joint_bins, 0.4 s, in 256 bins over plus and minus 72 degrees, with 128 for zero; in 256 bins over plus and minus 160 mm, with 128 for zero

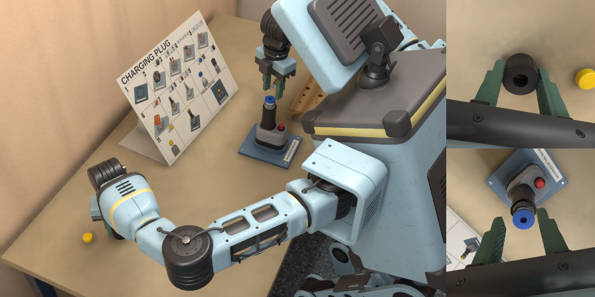R joints 142 16 -88 106 -66 92 14, 394 -9 212, 0 0 -100, -97 23 0, 40. L joints 114 72 -91 88 -91 85 -27, 500 504 21, 0 0 -100, 69 73 0, 39. Torso joints 385. Base. Camera -183 931 1091, 44 -55 -71, -78 -63 0

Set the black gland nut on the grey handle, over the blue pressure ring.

130 152 129 141 131 133 119 93 129 128 129 129 128 130 130 0 128 128 128 128
